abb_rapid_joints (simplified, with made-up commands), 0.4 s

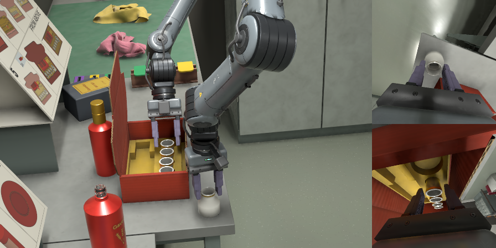R joints 21 17 -75 70 -33 -19 10, 280 49 65, -4 53 -85, -100 -7 0, 51. L joints -6 53 -59 98 -27 -44 15, 162 292 64, 0 0 -100, 97 26 0, 43. Torso joints 787. Base. Camera 109 1569 954, 7 -88 -48, -100 -4 -7
T_ROB_R: MoveAbsJ [20.9,17.4,-75.3,69.6,-32.8,-19.0,9.8], v10, fine, tool0;
T_ROB_R: g_MoveTo 50.5;
T_ROB_L: MoveAbsJ [-5.6,52.9,-58.9,97.9,-27.0,-44.0,15.2], v10, fine, tool0;
T_ROB_L: g_MoveTo 43.4;
Set_torso [786.7];
Set_base [0.0,0.0,0.0];

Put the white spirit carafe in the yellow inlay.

T_ROB_R: MoveAbsJ [20.8,17.8,-75.4,70.8,-32.7,-20.0,10.0], v20, fine, tool0;
T_ROB_R: g_MoveTo 59.3;
T_ROB_L: MoveAbsJ [-5.7,53.1,-58.8,98.4,-27.1,-44.2,15.5], v10, fine, tool0;
T_ROB_L: g_MoveTo 31.8;
Set_base [-0.1,0.2,0.0];
